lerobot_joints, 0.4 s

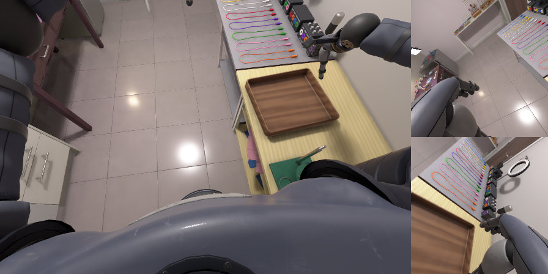R joints 89 82 -104 101 48 -57 48, 516 -528 287, -8 -25 -97, 96 -29 0, 96, tips 15 -12 123, 21 106 124, 4 106 125, -13 107 122, -28 104 102. L joints 96 2 -70 73 55 -97 64, 608 -68 527, 0 0 -100, -100 0 0, 96, tips 15 12 123, 21 -106 124, 4 -106 125, -13 -107 122, -28 -104 102. Torso joints 866. Base. Head -12 66. Camera 110 -12 754, 40 -8 -91, -21 -98 0
{"right_j1.pos": 88.9, "right_j2.pos": 81.6, "right_j3.pos": -104.0, "right_j4.pos": 101.5, "right_j5.pos": 48.0, "right_j6.pos": -57.3, "right_j7.pos": 48.5, "right_grip.pos": 100, "right_thumb_x.pos": 14.9, "right_thumb_y.pos": -12.0, "right_thumb_z.pos": 123.1, "right_index_x.pos": 21.1, "right_index_y.pos": 105.7, "right_index_z.pos": 124.2, "right_middle_x.pos": 3.9, "right_middle_y.pos": 106.3, "right_middle_z.pos": 125.3, "right_ring_x.pos": -12.5, "right_ring_y.pos": 106.7, "right_ring_z.pos": 121.6, "right_little_x.pos": -28.2, "right_little_y.pos": 104.4, "right_little_z.pos": 102.2, "left_j1.pos": 96.2, "left_j2.pos": 1.7, "left_j3.pos": -69.5, "left_j4.pos": 73.2, "left_j5.pos": 54.8, "left_j6.pos": -97.4, "left_j7.pos": 63.6, "left_grip.pos": 100, "left_thumb_x.pos": 15.1, "left_thumb_y.pos": 12.0, "left_thumb_z.pos": 123.1, "left_index_x.pos": 21.1, "left_index_y.pos": -105.7, "left_index_z.pos": 124.2, "left_middle_x.pos": 4.0, "left_middle_y.pos": -106.2, "left_middle_z.pos": 125.3, "left_ring_x.pos": -12.5, "left_ring_y.pos": -106.9, "left_ring_z.pos": 121.5, "left_little_x.pos": -28.1, "left_little_y.pos": -104.4, "left_little_z.pos": 102.2, "t1.pos": 866.0, "forward.pos": 0.0, "left.pos": 0.0, "turn_left.pos": 0.0, "pan.pos": -12.0, "tilt.pos": 66.1}

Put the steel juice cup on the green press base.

{"right_j1.pos": 89.0, "right_j2.pos": 82.0, "right_j3.pos": -104.0, "right_j4.pos": 101.8, "right_j5.pos": 48.0, "right_j6.pos": -57.3, "right_j7.pos": 48.4, "right_grip.pos": 100, "right_thumb_x.pos": 14.9, "right_thumb_y.pos": -12.0, "right_thumb_z.pos": 123.1, "right_index_x.pos": 21.1, "right_index_y.pos": 105.6, "right_index_z.pos": 124.3, "right_middle_x.pos": 3.9, "right_middle_y.pos": 106.3, "right_middle_z.pos": 125.3, "right_ring_x.pos": -12.6, "right_ring_y.pos": 106.7, "right_ring_z.pos": 121.6, "right_little_x.pos": -28.2, "right_little_y.pos": 104.3, "right_little_z.pos": 102.2, "left_j1.pos": 96.3, "left_j2.pos": 1.6, "left_j3.pos": -69.5, "left_j4.pos": 73.3, "left_j5.pos": 54.8, "left_j6.pos": -97.5, "left_j7.pos": 63.7, "left_grip.pos": 100, "left_thumb_x.pos": 15.1, "left_thumb_y.pos": 12.0, "left_thumb_z.pos": 123.1, "left_index_x.pos": 21.1, "left_index_y.pos": -105.7, "left_index_z.pos": 124.2, "left_middle_x.pos": 4.0, "left_middle_y.pos": -106.2, "left_middle_z.pos": 125.3, "left_ring_x.pos": -12.5, "left_ring_y.pos": -106.9, "left_ring_z.pos": 121.5, "left_little_x.pos": -28.1, "left_little_y.pos": -104.4, "left_little_z.pos": 102.2, "t1.pos": 866.0, "forward.pos": 0.0, "left.pos": 0.0, "turn_left.pos": -14.0, "pan.pos": -12.1, "tilt.pos": 66.0}
